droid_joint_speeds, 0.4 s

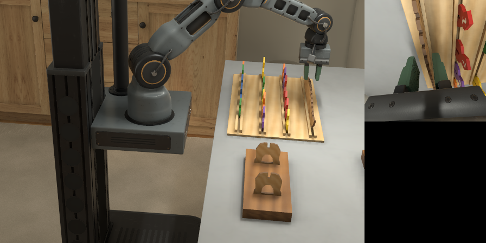R joints -21 42 73 0 65 113, 579 202 123, 0 0 -100, -100 3 0, 26. Torso joints 397. Base. Camera 299 -1675 888, -7 89 -46, 100 9 2

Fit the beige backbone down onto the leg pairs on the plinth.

[0.00, 0.06, 0.02, 0.02, -0.06, -0.01, 0.84, 0.000, 0.000, 0.000, 0.000]
